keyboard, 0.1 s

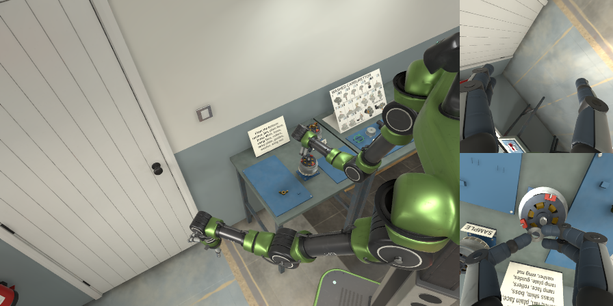R 271 1209 1122, 5 100 2, -68 5 -73, 14, tips 0 -16 129, 12 15 131, -12 15 131. L -296 1166 578, -43 88 20, 79 48 -38, 126, tips 0 75 145, 12 -74 147, -12 -74 147. Base. Camera 2184, -11 71 70, 99 15 0

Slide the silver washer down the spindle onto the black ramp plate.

R> f5 s2 x14
